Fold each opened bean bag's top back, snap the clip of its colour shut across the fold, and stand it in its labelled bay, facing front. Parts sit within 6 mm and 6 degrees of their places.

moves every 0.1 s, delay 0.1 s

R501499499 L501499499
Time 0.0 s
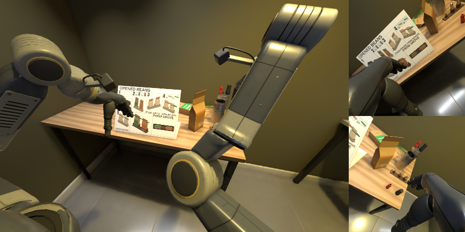C531 R552546336500600500528500596096t515488623i521606624m504606625r487607622l472604602e510555284 L453557332500600500472500404096t515512623i521394624m504394625r488393622l472396602e386552285 E516531

L501498499
R501496498e500497500 L501496498e500497500
R501492498e500493500 L501492498e500493500
R500489498e500490500 L500489498e500490500
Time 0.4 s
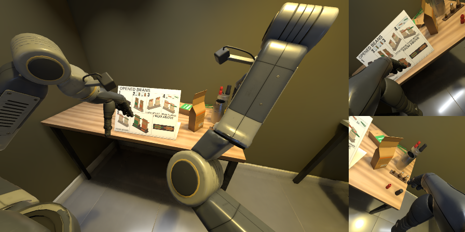C531 R552546336500600500528500596096t515488623i521606624m504606625r487607622l472604602e511555284 L453556332500600500472500404096t515512623i521394624m504394625r488393622l472396602e386552285 E516531

R500486499e500487500 L500486499e500487500
R501483499e500484500 L501482499e500484501
R501480498e500481500 L501479499e501481501
R501477498e502479501 L501476498e501479501
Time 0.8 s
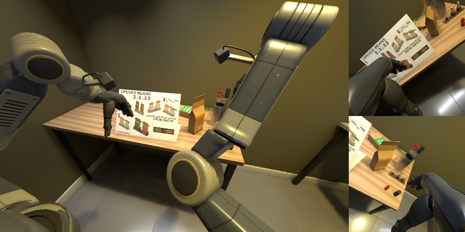C531 R552545336500600500528500596096t515488623i521606624m504606625r487607622l472604602e511555284 L453555332500600500472500404096t515512623i521394624m504394625r488393622l472396602e387552285 E516531

R501477499e501479501 L501477498e501480501
R501479499e500480500 L501479499e500481501
R501481498e500481500 L500481499e500482500
R501481498e500482500 L500481499e500482500
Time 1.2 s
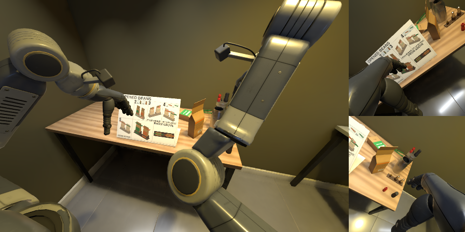C531 R552545336500600500528500596096t515488623i521606624m504606625r487607622l472604602e511554284 L452555332500600500472500404096t515512623i521394624m504394625r488393622l472396602e387551285 E516531

R501482498e500482500 L501482498e500482501
R501479499e500480500 L501479498e500480501
R501478499e500479500 L501478498e500479501
R501478498e500479500 L501478499e500479500
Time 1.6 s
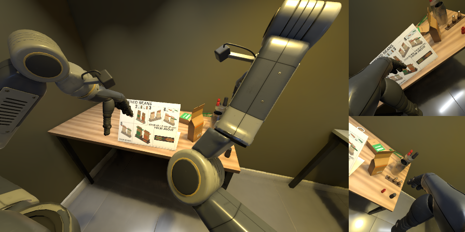C531 R552545336500600500528500596096t515488623i521606624m504606625r487607622l472604602e511554284 L452555332500600500472500404096t515512623i521394624m504394625r488393622l472396602e387551285 E516531

R501480498e500481500 L501479499e500480500
R500479499e501480500 L501479498e500480501
R500479499e500480500 L501479498e500480501
R501478498e500479500 L501478499e500479500
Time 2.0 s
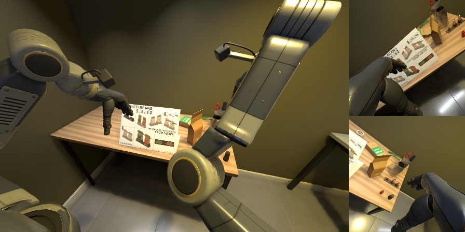C531 R552545336500600500528500596096t515488623i521606624m504606625r487607622l472604602e511554284 L453555332500600500472500404096t515512623i521394624m504394625r488393622l472396602e387551285 E516531

R501479498e500480500 L501479499e500480500
R501480498e500481500 L501480498e500481501
R501479498e500480501 L501478498e500480501
R501477499e501478500 L500476498e500478500
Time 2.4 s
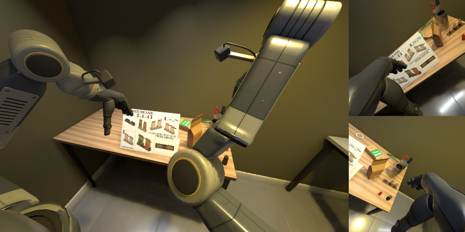C531 R552545336500600500528500596096t515488623i521606624m504606625r487607622l472604602e511554284 L453555332500600500472500404096t515512623i521394624m504394625r488393622l472396602e387551285 E516531

R501480499e500481500 L500480498e500481500
R501480498e500481500 L501480498e500481501
R501478498e500479500 L501477499e500479501
R501478498e500479500 L501478499e500479500
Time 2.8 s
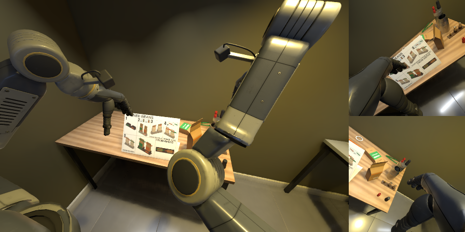C531 R552545336500600500528500596096t515488623i521606624m504606625r487607622l472604602e511554284 L453555332500600500472500404096t515512623i521394624m504394625r488393622l472396602e387551285 E516531

R501480498e500481500 L501480498e500481500
R501481498e500482500 L501481498e500482500
R501481498e500482500 L501481498e500482501
R501479499e501480500 L501478499e500480501
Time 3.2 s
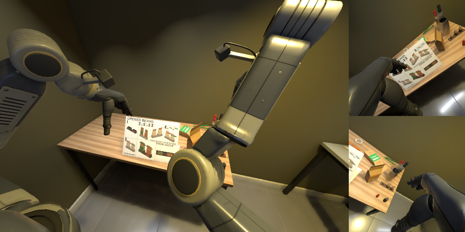C531 R552545336500600500528500596096t515488623i521606624m504606625r487607622l472604602e511554284 L453555332500600500472500404096t515512623i521394624m504394625r488393622l472396602e387551285 E516531

R501479499e501481500 L501479499e500480501
R501480498e500481500 L501480498e500481500
R501481498e500481500 L501480498e500482501
R501481498e500481500 L501480498e500482501
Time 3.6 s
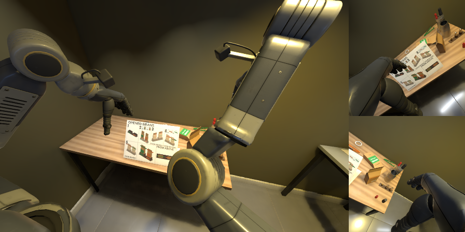C531 R552544336500600500528500596096t515488623i521606624m504606625r487607622l472604602e511554284 L453555332500600500472500404096t515512623i521394624m504394625r488393622l472396602e387551285 E516531

R501480498e500481500 L501480498e500481500
R501481498e500482500 L501481498e500482500
R501481498e500483500 L501481498e500483501
R501481498e500482501 L501481498e500482501
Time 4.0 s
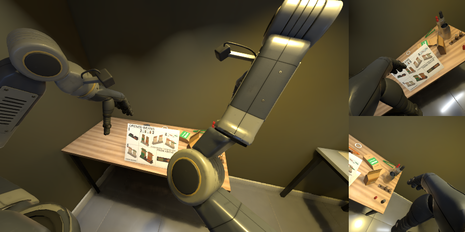C531 R552544336500600500528500596096t515488623i521606624m504606625r487607622l472604602e511555284 L453555332500600500472500404096t515512623i521394624m504394625r488393622l472396602e387552285 E516531

R501480498e500481500 L501480499e500480500
R501480498e500481500 L501480499e500481500
R501482498e500483500 L501482498e500483500
R501486498e499486500 L501485498e499486500
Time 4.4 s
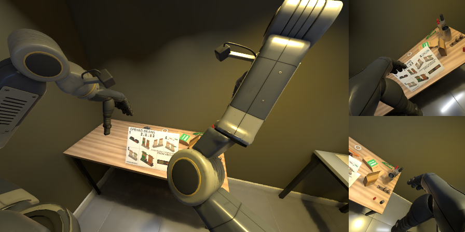C531 R552544336500600500528500596096t515488623i521606624m504606625r487607622l472604602e511554284 L453555332500600500472500404096t515512623i521394624m504394625r488393622l472396602e387551285 E516531

R501490498e498489500 L501489498e499489500
R501493499 L501493498e499493500
L501496498
hold
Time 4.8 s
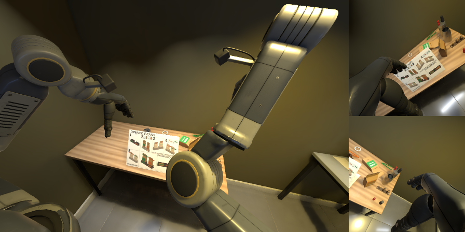C531 R552547336500600500528500596096t515488623i521606624m504606625r487607622l472604602e510555284 L453557332500600500472500404096t515512623i521394624m504394625r488393622l472396602e386552285 E516531

hold
hold
hold
R503498498501501500500
R507496500503502500500e505503504
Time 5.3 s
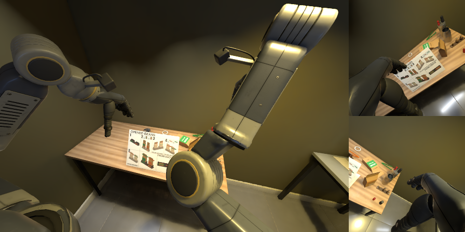C531 R553546336500600501529499596096t515488623i521606624m504606625r487607622l472604602e511555284 L453557332500600500472500404096t515512623i521394624m504394625r488393622l472396602e387552285 E516531

R512494502505504500500e509506507
R517493504507506500500e514507510
R521490506510507500500e518509512
R526488507512508499500e522514514 L501499498
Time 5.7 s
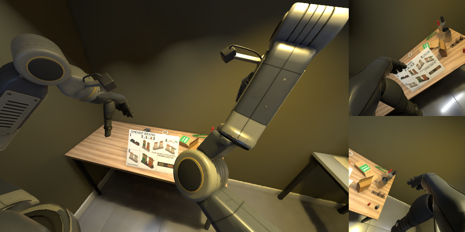C531 R561542340501599513538487592096t515488623i521606624m504606625r487607622l472604602e516558288 L453557332500600500472500404096t515512623i521394624m504394625r488393622l472396602e387552285 E516531

R529486506513509499500e527515515
R531484505515509498500e531517515
R532482505516509497500e537519514 Le500502501
R531481504517508497500e542520513
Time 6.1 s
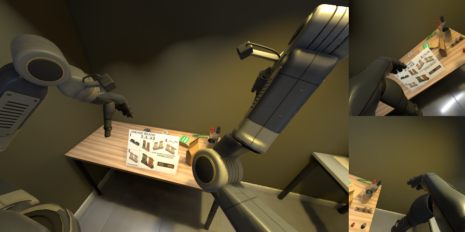C531 R572536343507595532548469582096t515488623i521606624m504606625r487607622l472604602e530565294 L453557332500600500472500404096t515512623i521394624m504394625r488393622l472396602e386552285 E516531

R530482503517507496500e544522510
R528483502517505495500e550523507
R524485502516503495500e553524503
R519490501515501495500e555526497
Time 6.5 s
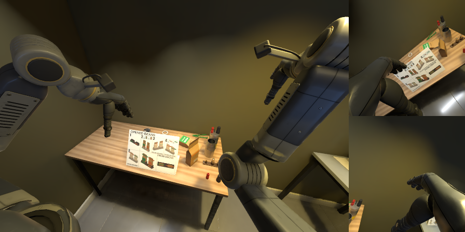C531 R584528346517583553551446568096t515488623i521606624m504606625r487607622l472604602e551575297 L452556332500600500472500404096t515512623i521394624m504394625r488393622l472396602e386552285 E516531

R514496501513499495500e554525492
R510504501510496496500e555526486
R506512501507494497500e555525480
R502522501503492498500e553525474
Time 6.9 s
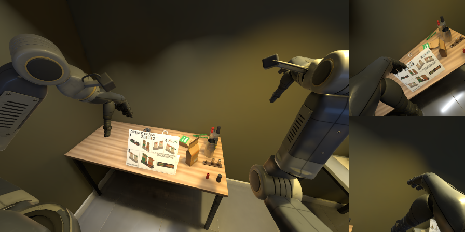C531 R589530348520573566544433560096t515488623i521606624m504606625r487607622l472604602e575586292 L452557332500600500472500404096t515512623i521394624m504394625r488393622l472396602e386552284 E516531

R501532500499491499500e550524469
R502541498495492500500e545522466
R504548496491493500500e542519463
R506554494487494500500e538516461
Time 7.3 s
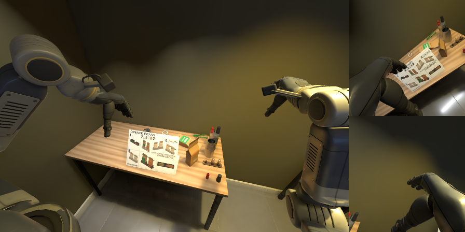C531 R589547348514577563535437569096t515488623i521606624m504606625r487607622l472604602e596596277 L452557332500600500472500404096t515512623i521394624m504394625r488393622l472396602e386552285 E516531

R510559491484495499500e534513459
R513562487482496499500e528512459
R515562483482497500500e523511460
R515560479482498500500e519509461
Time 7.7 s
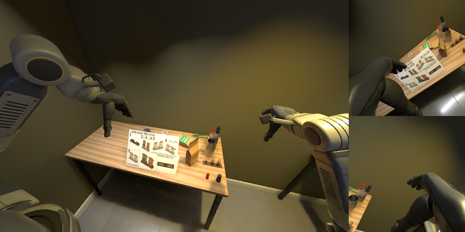C531 R595579341511591539530460586096t515488623i521606624m504606625r487607622l472604602e608602259 L452557332500600500472500404096t515512623i521394624m504394625r488393622l472396602e386552285 E516531

R514558477482498501500e516507463
R512554476483498502500e512506466
R509548475485499503500e509505469
R506542475487499504500e507504472
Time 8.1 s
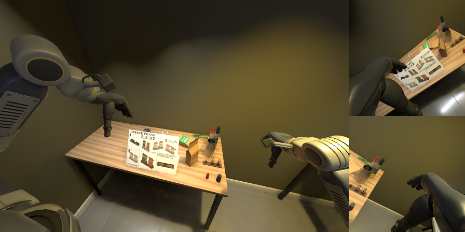C531 R599600332508598518529480594096t515488623i521606624m504606625r487607622l472604602e614605243 L452557332500600500472500404096t515512623i521394624m504394625r488393622l472396602e386552285 E516531

R504536476488499504500e505503476
R503530479490499504500e503503481
R502523483492500504500e502502485
R501517487494500503500e501501489
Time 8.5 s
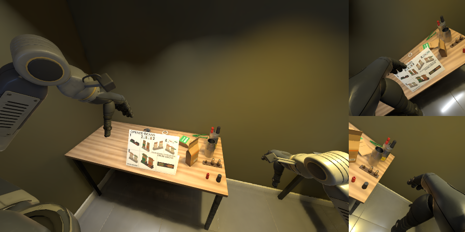C531 R600614322502600503528496596096t515488623i521606624m504606625r487607622l472604602e615606234 L452557332500600500472500404096t515512623i521394624m504394625r488393622l472396602e386552285 E516531

R500511491497500502500e500501493
R500505494499500501500
hold
hold
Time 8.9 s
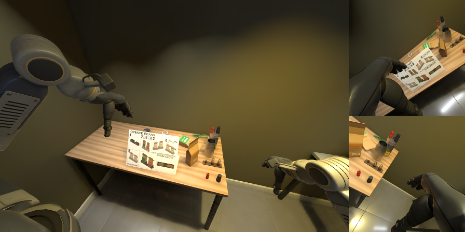C531 R600617320500600500528500596096t515488623i521606624m504606625r487607622l472604602e615607231 L452557332500600500472500404096t515512623i521394624m504394625r488393622l472396602e386552285 E516531

hold
hold
hold
R500499498
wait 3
Le504507510
Le508517521
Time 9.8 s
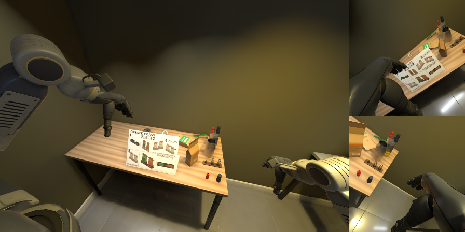C531 R600617320500600500528500596096t515488623i521606624m504606625r487607622l472604602e615607231 L452557332500600500472500404096t515512623i521394624m504394625r488393622l472396602e386553286 E516531

Le512520526
Le515518526
Le512515520
hold
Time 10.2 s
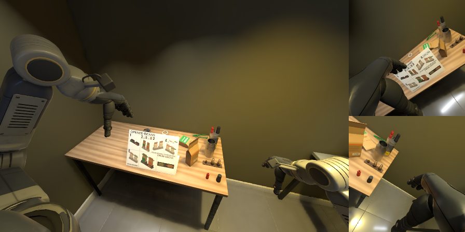C531 R600617320500600500528500596096t515488623i521606624m504606625r487607622l472604602e615607231 L452556332500600500472500404096t515512623i521394624m504394625r488393622l472396602e392561296 E516531

hold
hold
B502501500
B507504501
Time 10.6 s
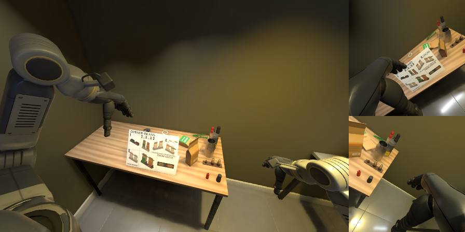C531 R600616320500600500528500596096t515488623i521606624m504606625r487607622l472604602e615607232 L452556332500600500472500404096t515512623i521394624m504394625r488393622l472396602e392561297 E516531

B514507502
B521511502
B528514502
B535518503
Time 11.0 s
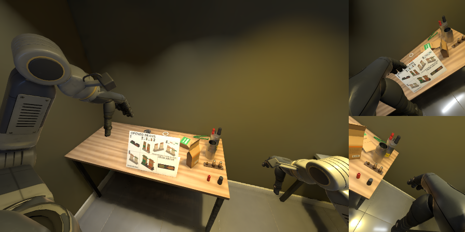C531 R600616320500600501528499596096t515488623i521606624m504606625r487607622l472604602e615607235 L452556333500600500472500404096t515512623i521394624m504394625r488393622l472396602e391561300 E516531

B540520504
B544523505
B548525505
B551527505
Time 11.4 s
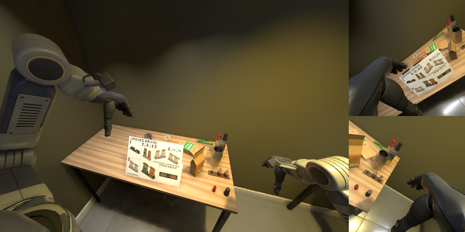C531 R600617320500600500528500596096t515488623i521606624m504606625r487607622l472604602e614607235 L452556333500600500472500404096t515512623i521394624m504394625r488393622l472396602e391561300 E516531

B553527506
B555528506
B556529506
B555529505
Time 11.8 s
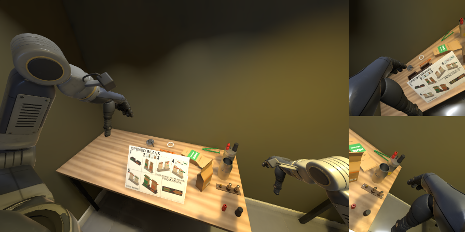C531 R600616320500600500528500596096t515488623i521606624m504606625r487607622l472604602e615607235 L452556333500600500472500404096t515512623i521394624m504394625r488393622l472396602e391561300 E516531

B553527505
R499499497 B551526505
R500499497500500500500 B548525505
B544523505
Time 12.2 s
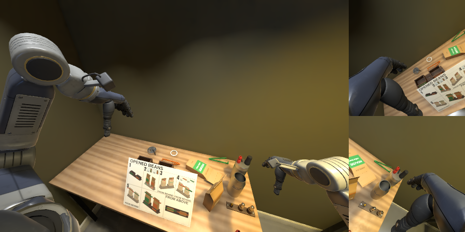C532 R600616319500600500528500596096t515488623i521606624m504606625r487607622l472604602e615607234 L452556332500600500472500404096t515512623i521394624m504394625r488393622l472396602e391561299 E516531

B539520505
B534517504
B528514503
R501499496 B521511502
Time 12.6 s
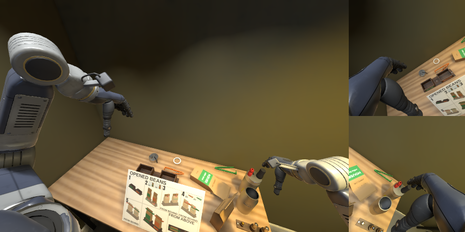C532 R600616319500600500528500596096t515488623i521606624m504606625r487607622l472604602e615607232 L452556332500600500472500404096t515512623i521394624m504394625r488393622l472396602e392561297 E516531

B514507501
B507504500
hold
hold
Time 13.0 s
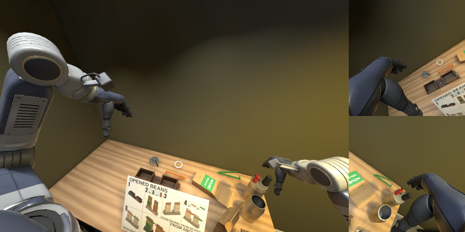C532 R600616319500600500528500596096t515488623i521606624m504606625r487607622l472604602e615607230 L452556332500600500472500404096t515512623i521394624m504394625r488393622l472396602e392561296 E516531

hold
hold
hold
hold
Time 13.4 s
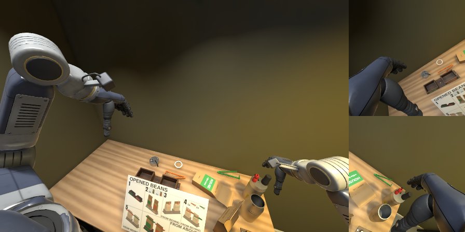C531 R600616320500600500528500596096t515488623i521606624m504606625r487607622l472604602e615607232 L452556332500600500472500404096t515512623i521394624m504394625r488393622l472396602e392561297 E516531

hold
hold
hold
hold
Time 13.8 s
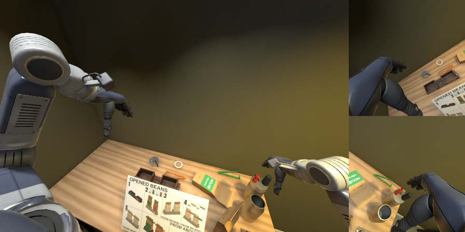C531 R600616319500600500528500596096t515488623i521606624m504606625r487607622l472604602e615607231 L452556332500600500472500404096t515512623i521394624m504394625r488393622l472396602e392561297 E516531

E500510
E501535
E502567
E504591
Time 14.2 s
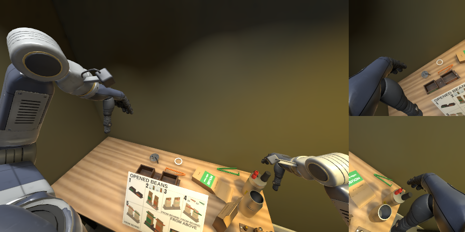C536 R600615320500600500529500596096t515488623i521606624m504606625r487607622l472604602e615605232 L453555333500600500472500404096t515512623i521394624m504394625r488393622l472396602e392559298 E517536

E504596
E503580
hold
hold
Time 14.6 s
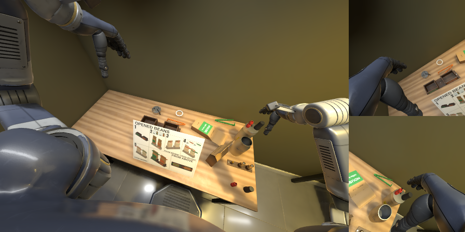C558 R601607323500600500530500595096t515488623i521606624m504606625r487607622l472604602e615597235 L454547339500600500470500405096t515512623i521394624m504394625r488393622l472396602e393552305 E517558

hold
hold
hold
hold
hold
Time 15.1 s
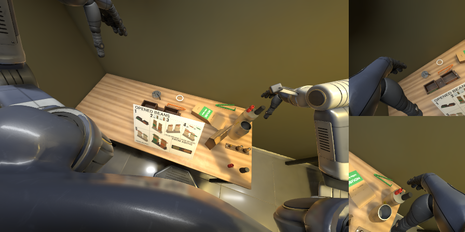C561 R602606324500600500530500595096t515488623i521606624m504606625r487607622l472604602e615596236 L454546340500600500470500405096t515512623i521394624m504394625r488393622l472396602e393551306 E517561

R491505495500493499500t500505501i500495501m500494500r500494500l500496502
R482512491501485498500t500512501i500488501m500488500r500488500l500491505
R475517487501479497500t500512501i500487501m500488500r500488500
R470520485501474496500t500512500i500489500m500488500r500488500l501494503
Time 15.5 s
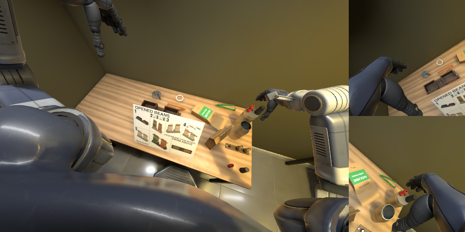C561 R595611321503600501511499599081t515499624i521594626m504596625r488596622l472597606e613601231 L454546340500600500470500405096t515512623i521394624m504394625r488393622l472396602e393551305 E517561

R466522484502472495500t500512500i500489500m500488500r500488500l501491503e488514480
R466523484502471495500t500501500i500501500m500499500r500494500l500493502e489511480
R466523483501471496500t500512500i500495500m500497500r500495500l500492501e490510483
R466523483501471496500t500503500i500497500m500496500r500497500e491508485
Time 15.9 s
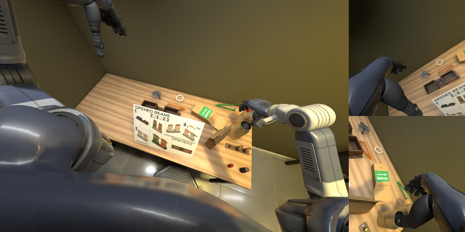C561 R580621315509599506467497595066t515507625i521588626m504588625r488585622l472587609e608606223 L454546340500600500470500405096t515512623i521394624m504394625r488393622l472396602e393551306 E517561

R467523484501472496500t500503500i500497500m500495500r500497500l500497500
R469522485501473496500t500503500i500499500m500499500
R474518486501477497500t501518498i500492499m500497499
R480514489501482498500t500500499i500498500m500498500
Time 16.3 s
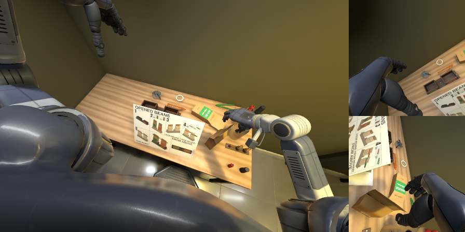C561 R567630309512599512433499574051t515517624i521582625m504584625r488583622l472584609e605608218 L454546340500600500470500405096t515512623i521394624m504394625r488393622l472396602e393551306 E517561

R489508494500490499500t500495500
hold
hold
hold
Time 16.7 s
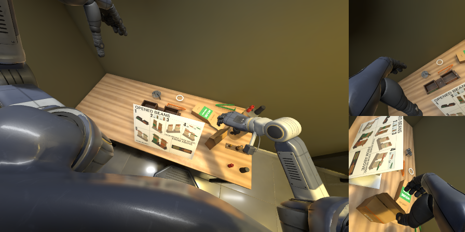C561 R564632308511599513427500568054t515512624i521582626m504582625r488583622l472584609e605608218 L454546340500600500470500405096t515512623i521394624m504394625r488393622l472396602e393551306 E517561

R502507500
R503516501500500499500
R504522502
R504525503
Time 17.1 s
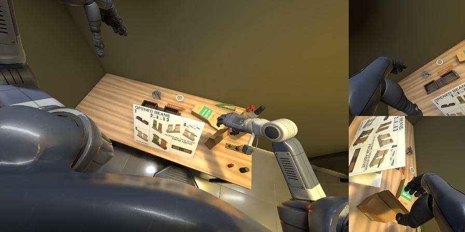C561 R566640309512598512427500568055t515512624i521582626m504582625r488583622l472584609e603610217 L454546340500600500470500405096t515512623i521394624m504394625r488393622l472396602e393551306 E517561

R504524502
R502521501
R501516500
R500511499
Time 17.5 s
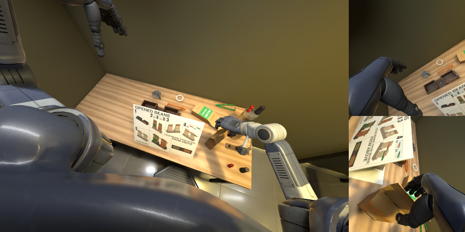C561 R566648310512598512427500568055t515512624i521582626m504582625r488583622l472584609e600612215 L454546340500600500470500405096t515512623i521394624m504394625r488393622l472396602e393551306 E517561

R500506498
hold
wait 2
Rt500505500i500496500m500495500r500495500l500494500
hold
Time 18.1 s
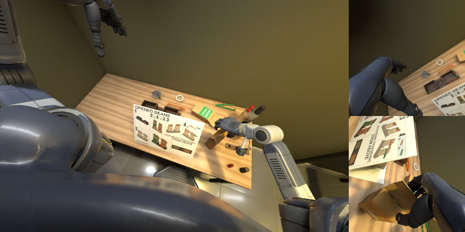C561 R566650310512598512427500568054t515512624i521582626m504582625r488582622l472584609e600612214 L454546340500600500470500405096t515512623i521394624m504394625r488393622l472396602e393551306 E517561

Rt500505500i500495500m500495500r500495500l500495500
Rt500504500i500495500m500495500r500495500l500494500
Rt500504500i500494500m500495500r500495500
Rt500504500i500494500m500495500r500495500l500495500
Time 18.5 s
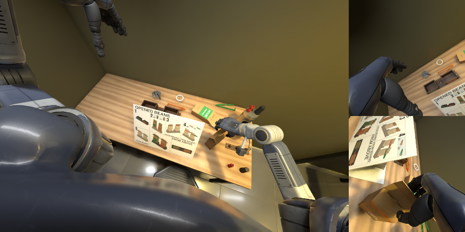C561 R566649310512598513427500568042t515518624i521575626m504575625r488575622l472575609e600612214 L454546340500600500470500405096t515512623i521394624m504394625r488393622l472396602e393551306 E517561

Rt500504500i500494500m500495500r500495500l500495500
Rt500504500i500494500m500495500r500495500l500495500
Rt500504500i500493500m500495500r500495500l500495500
Rt499505500i500493500m500495500r500495500l500495500
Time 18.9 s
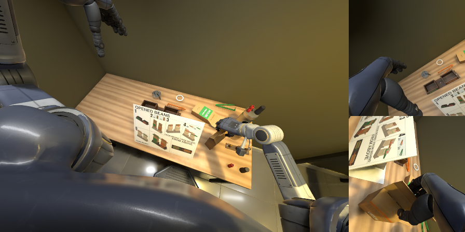C561 R566649310512598513427500568030t516523625i521568626m504568625r488569622l472569609e600612214 L454546340500600500470500405096t515512623i521394624m504394625r488393622l472396602e393551306 E517561

Rt499505500i500493500m500495500r500495500l500495500
Rt500505500i500493500m500495500r500495500l500495500
Rt500505500i500493500m500495500r500495500l500495500
Rt500505500i500493500m500495500r500495500l500495500
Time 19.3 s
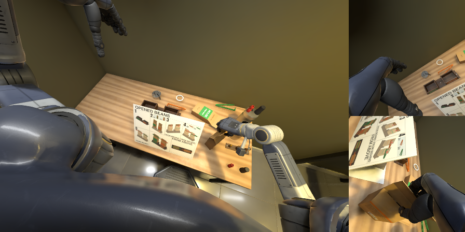C561 R566649310512598513427500568016t515529625i521559626m504562625r488563622l472563609e600612214 L454546340500600500470500405096t515512623i521394624m504394625r488393622l472396602e393551306 E517561

Rt500505500i500493499m500495500r500495500l501495500
Rt500505500m500495500r500494500l501495500
Rt500505500i500498500m500495500r500494500l500495500
Rt500505500i500499500m500494500r500494500l500496500
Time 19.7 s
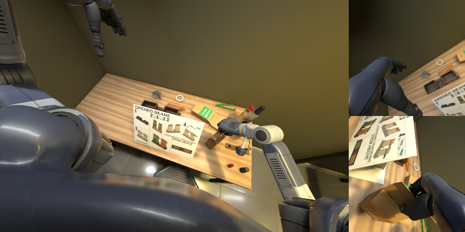C561 R566649310512598513427500568004t515535625i521552626m504556626r488556622l473556609e600612214 L454546340500600500470500405096t515512623i521394624m504394625r488393622l472396602e393551306 E517561

Rt500506500
Rt500503499i500498499m500499499r500497500l500498500
Rt501514495i499489496m500497498r500495500l500495500
Rt503527487i498481492m500494496
